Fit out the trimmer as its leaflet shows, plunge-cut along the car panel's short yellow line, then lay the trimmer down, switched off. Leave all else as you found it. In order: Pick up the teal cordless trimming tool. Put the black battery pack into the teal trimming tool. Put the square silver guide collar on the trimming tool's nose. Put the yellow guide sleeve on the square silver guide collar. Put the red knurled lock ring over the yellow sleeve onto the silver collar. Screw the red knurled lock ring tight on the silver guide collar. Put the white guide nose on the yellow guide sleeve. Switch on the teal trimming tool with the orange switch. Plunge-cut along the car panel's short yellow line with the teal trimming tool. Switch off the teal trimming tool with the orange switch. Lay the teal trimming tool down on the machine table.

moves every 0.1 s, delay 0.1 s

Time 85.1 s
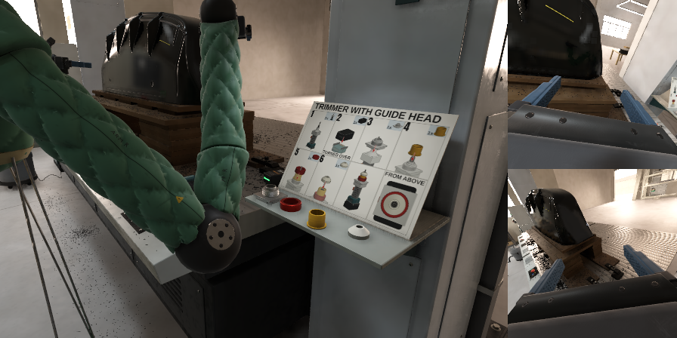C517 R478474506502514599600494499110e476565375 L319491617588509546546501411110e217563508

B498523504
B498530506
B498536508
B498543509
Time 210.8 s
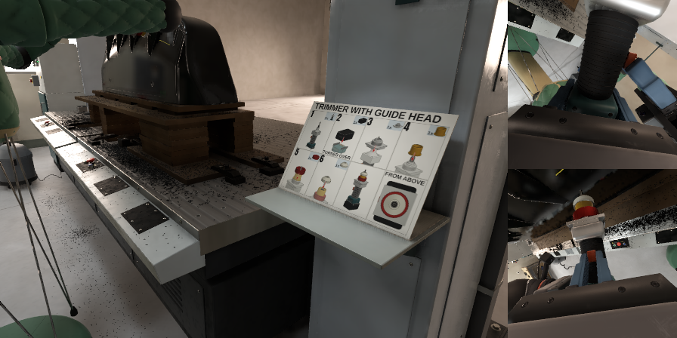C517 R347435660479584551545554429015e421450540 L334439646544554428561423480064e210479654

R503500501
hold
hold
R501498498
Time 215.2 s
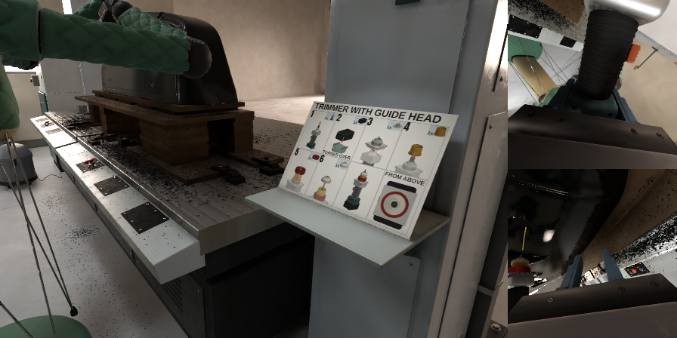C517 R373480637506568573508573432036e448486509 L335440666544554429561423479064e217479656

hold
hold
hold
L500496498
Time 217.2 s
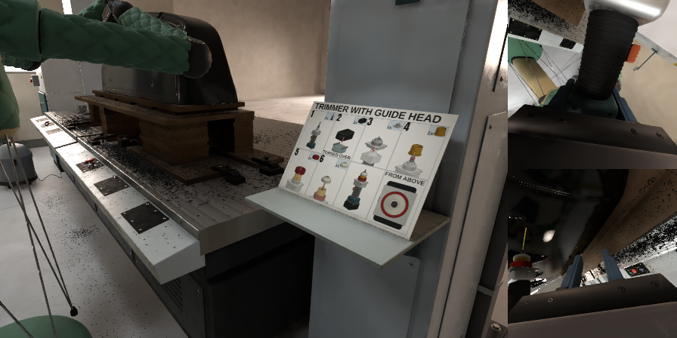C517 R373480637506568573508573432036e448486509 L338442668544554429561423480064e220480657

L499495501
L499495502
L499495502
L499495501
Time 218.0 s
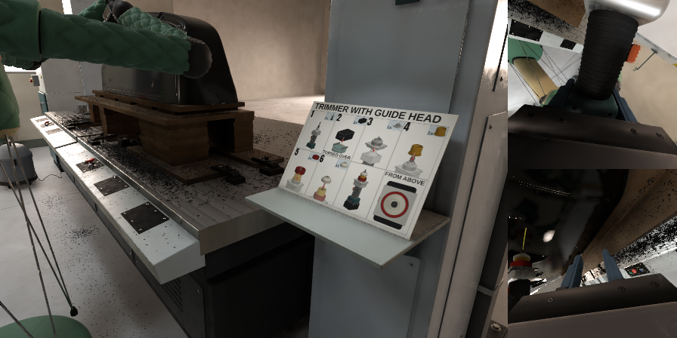C517 R373480637506568573509573432036e448486509 L337442671544554428561423479064e221480657

L500496497
hold
hold
hold
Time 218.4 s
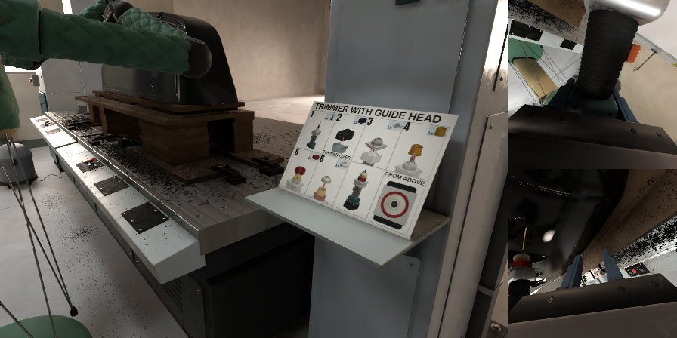C517 R373480638506568573508573432036e448486509 L338442670544554429561423479064e220480657

hold
hold
L501495500
L502496501
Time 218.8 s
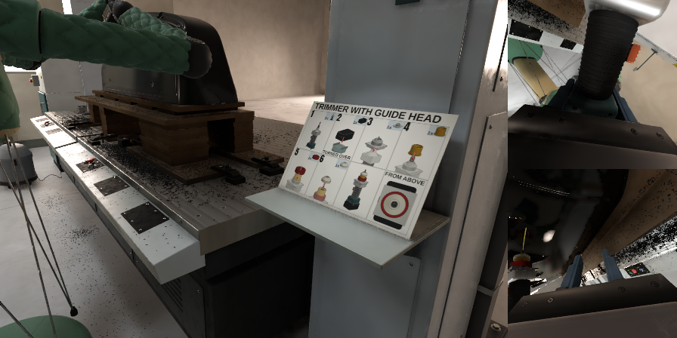C517 R373480637506568573508573432036e448486509 L337442670544554429561423479064e220480657

L502497501
hold
hold
L502497500
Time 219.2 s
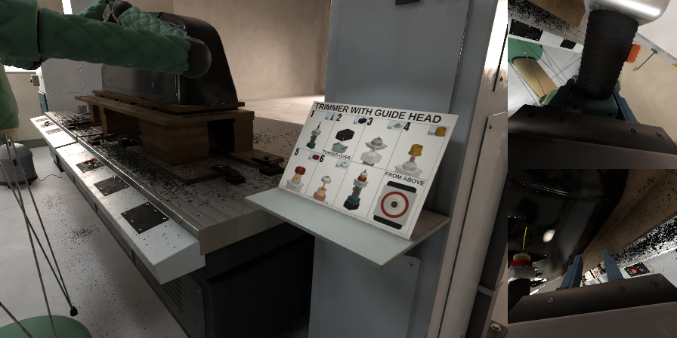C517 R373479637506568574509573432036e448486509 L338442671544554428561423480064e221480657

L503497499
L503498498
L504498497
L506498495
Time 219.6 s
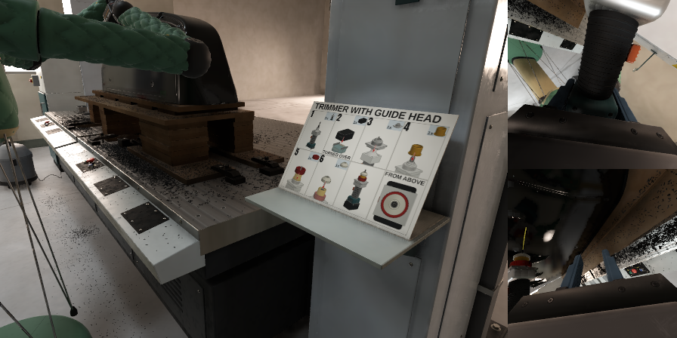C517 R373480637506568573509573432036e448486509 L338442670545555429561423480064e221480657

L507499493
L507499492
L506499493
L506499493
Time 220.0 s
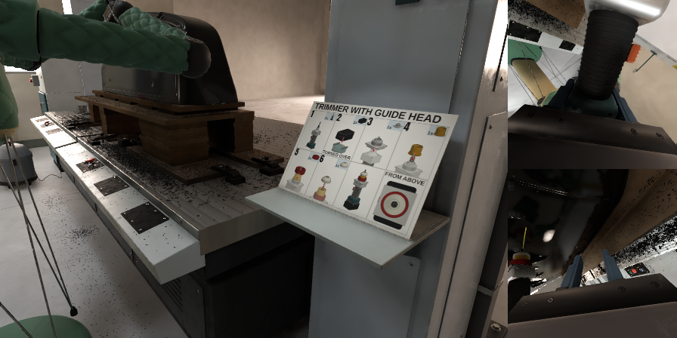C517 R373480637506568573509573432036e448486509 L340443668545555430561423480064e221481657

L506499493
L506498493
L506498493
L506499493
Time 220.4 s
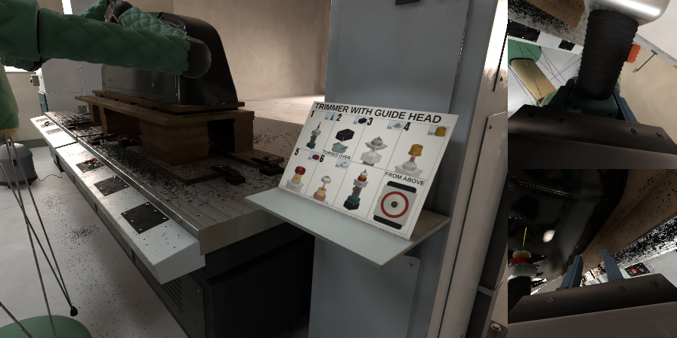C517 R373480637506568573508573432036e448486509 L342444665545555429561423480064e222481657

L506499493
L506499493
L506498493
L506498493
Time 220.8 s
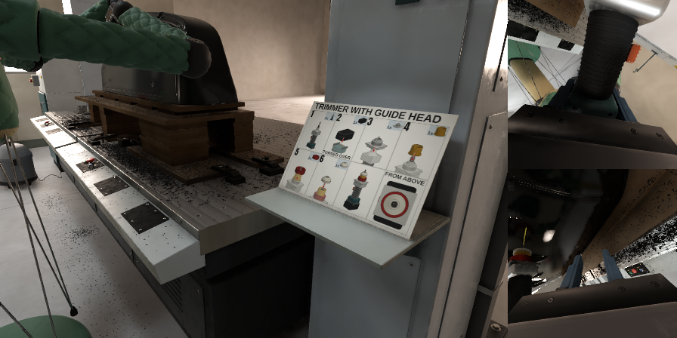C517 R373480637506568573508573432036e448486509 L344445663545555429561423480064e222482657

L506499493
L506499493
L506499493
L506499493
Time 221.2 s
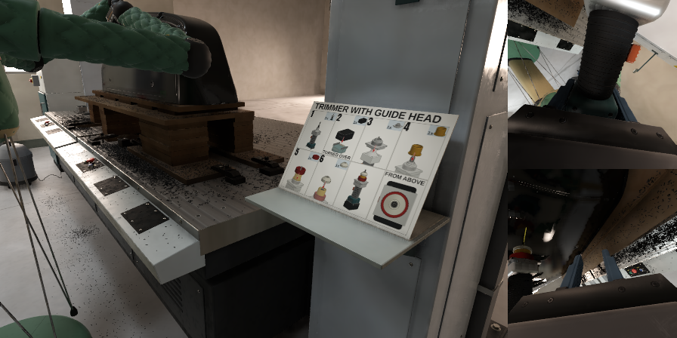C517 R373480637506568573509573432036e448486509 L346446660545555429561423480064e223482657

L506499493
L506499493
L506499493
L506499494
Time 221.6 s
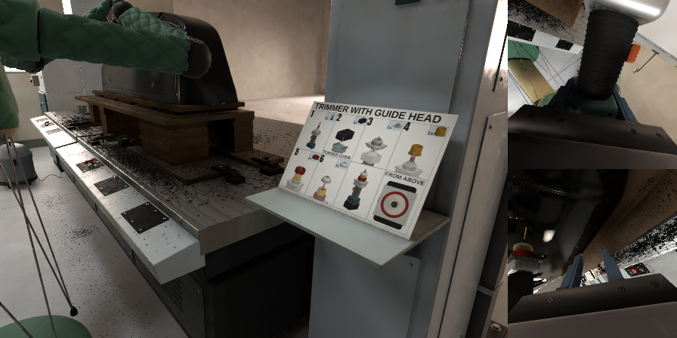C517 R373480637506568573509573432036e448486509 L348446658545555429561423480064e224483657

L506498494
L506499493
L506499493
L506499493
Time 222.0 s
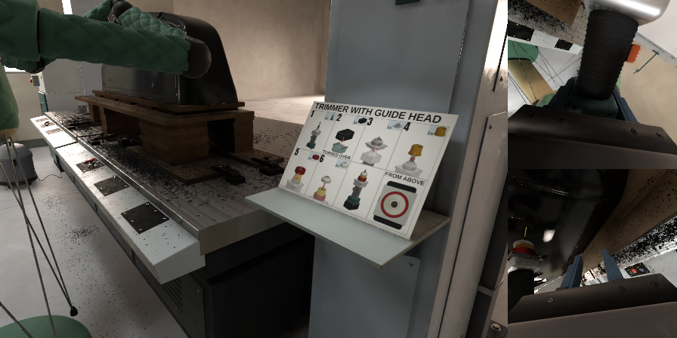C517 R373480637506568573509573432036e448486509 L350448655545555429561423480064e225484657

L506498493
L506498493
L506499494
L506499493
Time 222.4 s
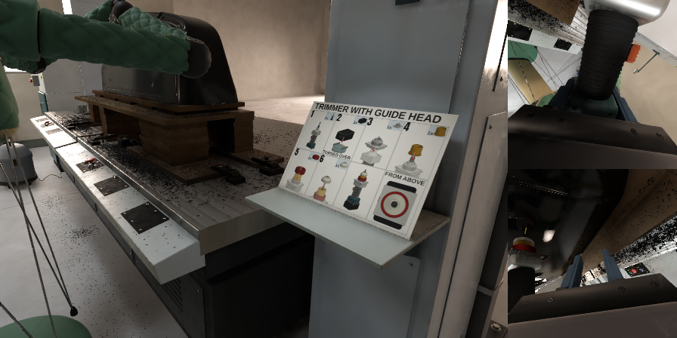C517 R373480637506568573508573432036e448486509 L352448653545555429561423480064e226484658

L506499493
L506498493
L506498493
L506499493
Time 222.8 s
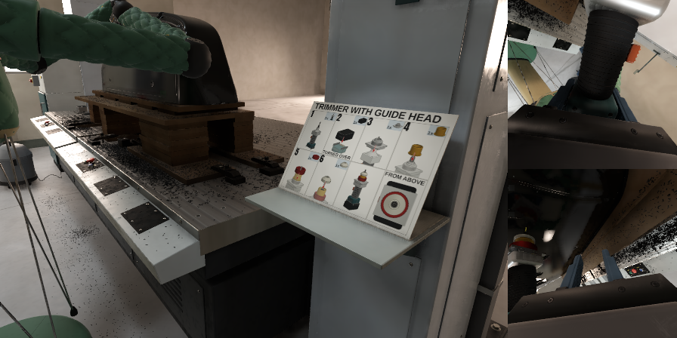C517 R373480637506568573508573432036e448486509 L354449650545555429561423480064e227485658

L505498494
L503498496
L502497498
hold
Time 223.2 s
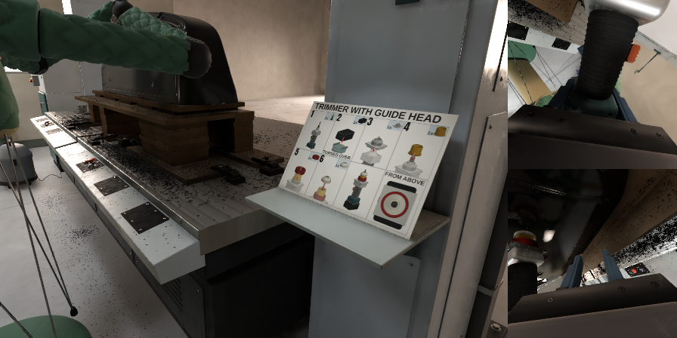C517 R373480637506568573508573432036e448486509 L356450648545554429561423480064e228485658

hold
L497494495
L493492491
L485490489
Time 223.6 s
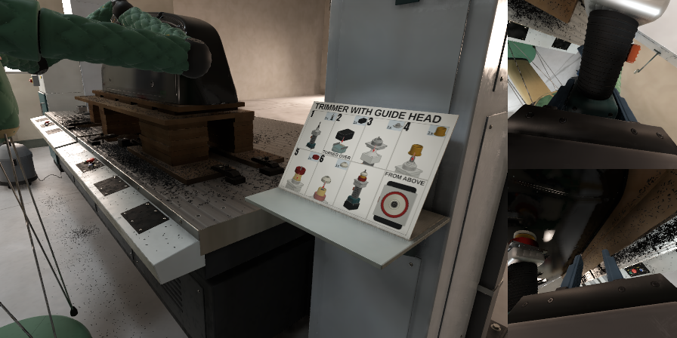C517 R373480638506568573508573432036e448486509 L356450647545554429561423480064e228485658

L476488489
L467487494501500498500
L463488498
L466491501
